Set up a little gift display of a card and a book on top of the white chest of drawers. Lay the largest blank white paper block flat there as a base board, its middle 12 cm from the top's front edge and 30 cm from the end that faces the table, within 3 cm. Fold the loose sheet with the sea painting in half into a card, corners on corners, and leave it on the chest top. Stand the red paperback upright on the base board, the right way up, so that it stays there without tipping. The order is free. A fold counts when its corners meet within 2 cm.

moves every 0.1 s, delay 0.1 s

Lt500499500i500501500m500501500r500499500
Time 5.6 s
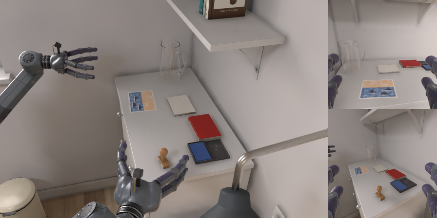C536 R490651400523507597597504477151t522413676i522587676m478587676r478413676e378673294 L417657554599507511511501401151t522588676i522412676m478412676r478588676e299703470

L506503501499500505500t500491500i500509500m500509500r500491500
L515509503498500512500t500488500i500512500m500512500r500488500
L520513504498500516500t500489500i500511500m500511500r500489500
L521513504498499517500t500492500i500511500m500511500r500489500
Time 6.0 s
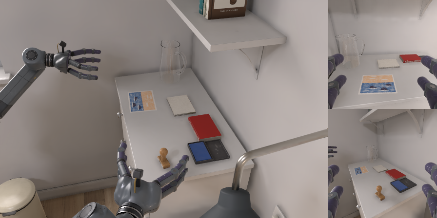C536 R490651399523507597597504477151t522413676i522587676m478587676r478413676e378673294 L421660555598519510510500401136t522577676i522423676m478423676r478577676e297702477

L521513504498499518500t500495500i500511500m500511500r500489500
L521512504498499518500t500495500i500511500m500511500r500489500
L521512504498499518500t500494500i500511500m500511500r500489500
L521513504498499518500t500493500i500511500m500511500r500489500e518485554
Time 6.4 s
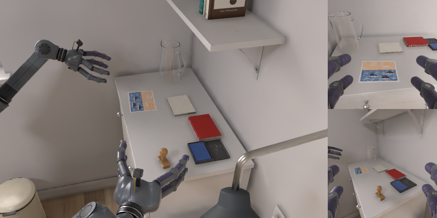C536 R490651400523507597597504477151t522413676i522587676m478587676r478413676e378673294 L430667557589544510512500401115t522570676i522435676m478435676r478565676e296698501

L522513504498500518500t500492500i500511500m500511500r500489500e523483553
L522513504497500518500t500492500i500512500m500512500r500488500
L522512504497499518500t500491500i500512500m500512500r500488500
L522512504498499518500t500491500i500512500m500512500r500488500
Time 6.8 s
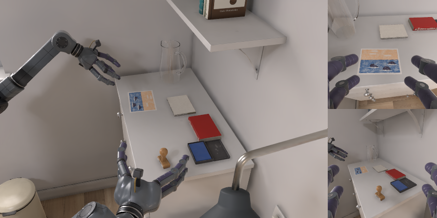C536 R490651400523507597597504476151t522413676i522587676m478587676r478413676e378673294 L440674559574567509513499401092t522560676i522449676m478449676r478551676e306690525

L522513504498500517500t500491500i500511500m500511500r500489500
L522513503498500517500t500491500i500505500m500505500r500495500e535471535
L522512503498500516500t500489500i500504500m500504500r500496500e535469531
L521511503498500515500t500489500e531465529
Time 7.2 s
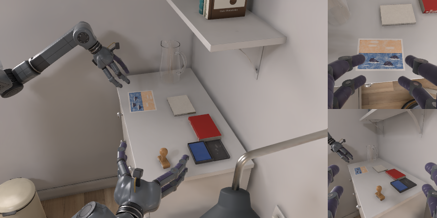C536 R490650400523507597597504476151t522413676i522587676m478587676r478413676e378673294 L449681561553585507514499401070t522548676i522459676m478459676r478541676e320677544

L518512503498500514500t500495499i500511498m500511498r500488498e530467523
L516511504498500513500t500497500i500501500m500501500r500499500
L516510503498500512500t500498500
L518511503498499512500
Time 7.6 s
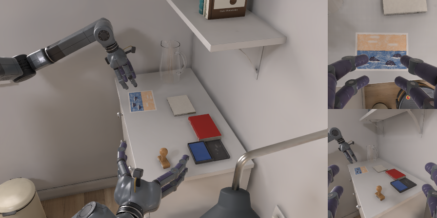C536 R490651400523507597597504476151t522413676i522587676m478587676r478413676e378673294 L456686563532595504515500401056t522541676i522465676m478465676r478535676e334664554

L520512503498499514500
L521513502498500515500
L523513503498500515500
L520512503499500514500
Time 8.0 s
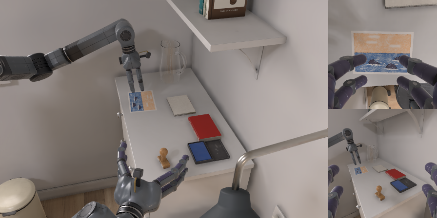C536 R490651400523507597597504476151t522413676i522587676m478587676r478413676e378673294 L464692564510599501516499401058t522539676i522462676m478462676r478538676e355661551

L511506501500500508500
hold
hold
hold
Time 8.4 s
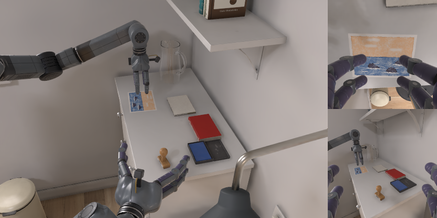C536 R490651400523507597597504477151t522413676i522587676m478587676r478413676e378673294 L468695565499600500516500401058t522539676i522462676m478462676r478538676e368658548

hold
hold
L501501499
hold
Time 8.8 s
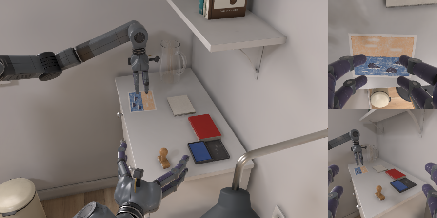C536 R490651400523507597597504476151t522413676i522587676m478587676r478413676e378673294 L468695565500600500516500401058t522539676i522462676m478462676r478538676e367658548

L500500500
hold
hold
L500513500e496499503
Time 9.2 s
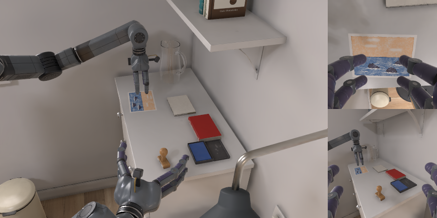C536 R490651400523507597597504477151t522413676i522587676m478587676r478413676e378673294 L468695565500600500516500401058t522539676i522462676m478462676r478538676e367658548

L499526500e492501503
L498530502
L498528501
L499522500
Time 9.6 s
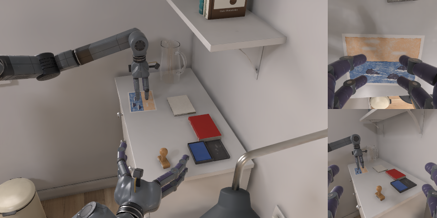C536 R490650400523507597597504477151t522413676i522587676m478587676r478413676e378672294 L468705565500600500516500401058t522539676i522462676m478462676r478538676e365659549

L500514500
L500509500
L500507500
L500504500
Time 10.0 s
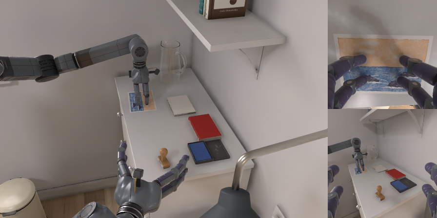C536 R490651400523507597597504477151t522413676i522587676m478587676r478413676e378673294 L468711565500600500516500401058t522539676i522462676m478462676r478538676e364661548

hold
hold
Lt500489500i500509500m500509500r500491500
Lt500487501i500507501m500507501r500493501
Lt500487500i500507501m500507501r500493501
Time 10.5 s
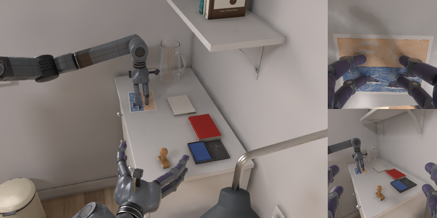C536 R490651399523507597597504477151t522413676i522587676m478587676r478413676e378673294 L468711565500600500516500401055t522537676i522462676m478462676r478538676e364661548

Lt500489500i500508501m500508501r500493501
Li500509500m500509500r500492500
Li500509499m500509499r500491499
Li500509499m500509499r500491499
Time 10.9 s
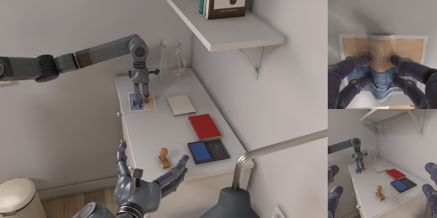C536 R490651399523507597597504477151t522413676i522587676m478587676r478413676e378673294 L468711565500600500516500401030t522521676i522472677m478472677r478528677e364661548

Li500506499
hold
hold
hold
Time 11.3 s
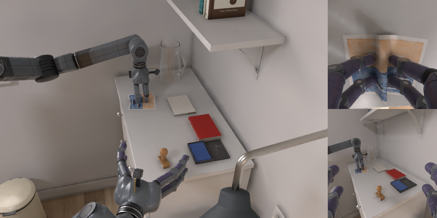C536 R490651399523507597597504477151t522413676i522587676m478587676r478413676e378673294 L468711565500600500516500401020t522519676i522479676m478481676r478521676e364661548

L500497500
L500491499
L500483499
L500478500
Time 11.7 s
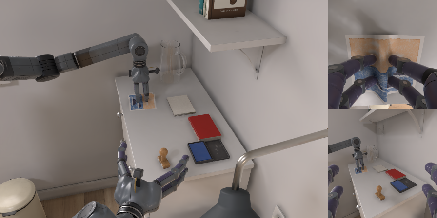C536 R490651400523507597597504477151t522413676i522587676m478587676r478413676e378673294 L468709565500600500516500401020t522519676i522480676m478481676r478520676e364661548

L500476500
L500476499
L500476500
L500479500e502488505
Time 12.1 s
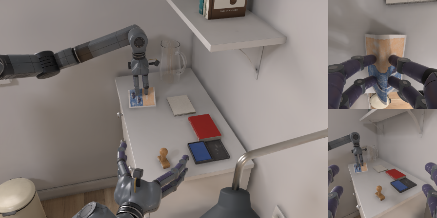C536 R490651400523507597597504477151t522413676i522587676m478587676r478413676e378673294 L468698564500600500516500401020t522519676i522480676m478481676r478520676e365657550

L500487500
hold
L500500500
hold
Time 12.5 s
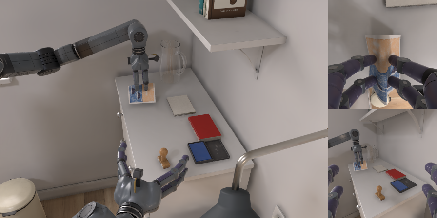C536 R490650400523507597597504477151t522413676i522587676m478587676r478413676e378673294 L468694565500600500516500401020t522519676i522480676m478481676r478520676e366654551

hold
hold
L499499499
hold
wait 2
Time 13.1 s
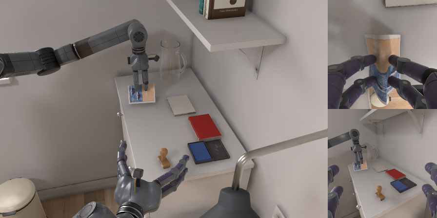C536 R490651400523507597597504477151t522413676i522587676m478587676r478413676e378673294 L468693564500600500516500401020t522519676i522480676m478481676r478520676e366654551

L500500500501500500500t500498500i500501500m500501500
L500500498507500501500t500494500i500505500m500505500r500495500
L500500496514500502500
L501499495517500503500t500494500i500505500m500505500r500495500e502493502
L501499495517500503500t500494500i500505500m500505500r500495500e503489503
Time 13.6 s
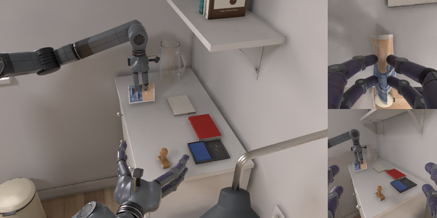C536 R490651400523507597597504477151t522413676i522587676m478587676r478413676e378673294 L468694564499599511516511402012t522515676i522483676m478484676r478517676e366653551

L500501496517500503500t500494500i500505500m500505500r500495500e504487503
L500503496517500503500t500494500i500505500m500506500r500495500e505488502
L501503496517500503500t500494500i500506500m500506500r500495500e507488501
L501503495517500503500t500494500i500506500m500506500r500495500e509490499
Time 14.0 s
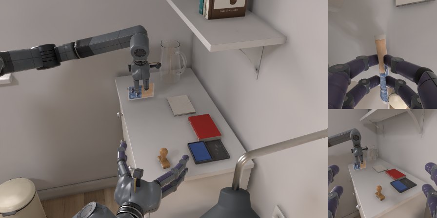C536 R490651400523507597597504477151t522413676i522587676m478587676r478413676e378673294 L468694563494593537515537408001t522508677i522488676m478489676r478511676e368648552

L501505495517500502500t500494499i500507499m500506500r500494500e510491498
L501507495517500502500t500496498i500504498m500507499r500493499e512492496
L500507495516500503500r500492499e513492495
L500508495514500503500t500490496i500512495m500512495r500489495e513492495
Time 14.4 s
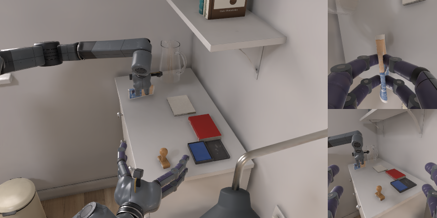C536 R490650400523507597597504477151t522413676i522587676m478587676r478413676e378673294 L468696562490580560513561422000t522507678i522488678m478491678r478510678e372644551

L501511496508500501500t500482491i500525489m500524487r500477488e510494496
L501513496t500474486i500536481m500535479r500466480e506495498
L500515497500500500500t500473484i500538478m500538476r500464477e504494499
L500514497m500537477r500464478e504494499
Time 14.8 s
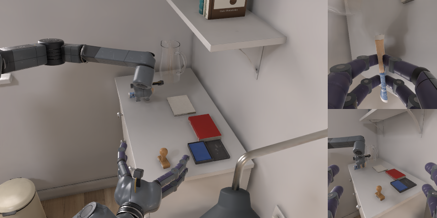C536 R490651400523507597597504477151t522413676i522587676m478587676r478413676e378673294 L469700560489571570512571430000t522506678i522488677m478491678r478510678e376641550

L500508498e502496500
hold
hold
hold
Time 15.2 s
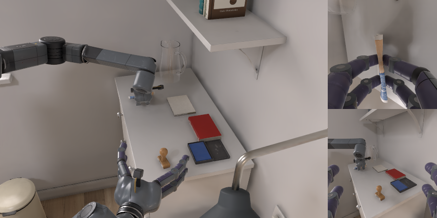C536 R490651400523507597597504477151t522413676i522587676m478587676r478413676e378673294 L469704559489571570512571430000t522506677i522489677m478492678r478509677e378640550

Lt500474485i500537479m500536478r500465479
Lt500486491i500524487m500523486r500478487
Lt500510497i500498496m500496495r500504496
Lt500524499i500479499m500476498r500523499
Lt500524500i500474500m500472500r500527500
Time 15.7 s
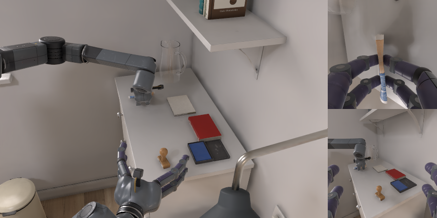C536 R490651400523507597597504477151t522413676i522587676m478587676r478413676e378673294 L469704559489571570512571430000t522508676i522490676m478491676r478510676e378640550

Lt500522501
Lt500509500i500490500m500490500r500510500
Lm500498500r500502500
L500499499
